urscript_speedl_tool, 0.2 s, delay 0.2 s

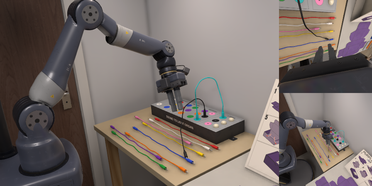R 98 399 1038, 13 89 -44, 72 -39 -57, 19. Base. Camera 554, -3 30 95, 99 11 0

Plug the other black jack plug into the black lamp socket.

speedl(in_tool([-0.046, 0.021, 0.142, -0.03, -0.36, -1.06]), a=5)
rq_move(211)
set_base([0.000, 0.000, 0.00])
